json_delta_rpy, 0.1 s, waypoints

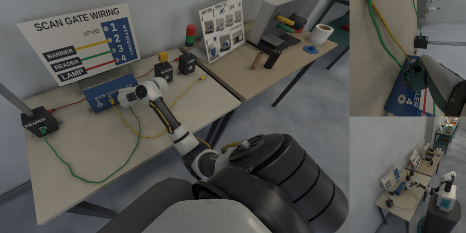R 593 -200 50, 73 -7 -68, 10 100 1, 3, tips 15 33 124, 16 59 125, 7 45 63, -10 43 56, -22 42 51. Base. Head -40 52. Camera 74 -52 612, 43 -40 -81, -64 -77 3

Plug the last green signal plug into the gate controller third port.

{"arm": {"position": {"x": 4.8, "y": -2.0, "z": 0.1}, "rotation": {"roll": -0.4, "pitch": -0.5, "yaw": 0.0}, "grip": 0.00, "thumb": {"thumb_x": 1.2, "thumb_y": 13.5, "thumb_z": -4.0}, "index": {"index_x": 2.0, "index_y": -13.3, "index_z": -4.9}, "middle": {"middle_x": -0.1, "middle_y": -0.8, "middle_z": 0.5}, "ring": {"ring_x": -0.1, "ring_y": 0.3, "ring_z": -0.4}, "little": {"little_x": 0.7, "little_y": -0.7, "little_z": 0.1}}, "base": {"forward": -0.1, "left": -0.1, "turn_left": 0.0}, "head": {"pan": 0.8, "tilt": 0.1}}
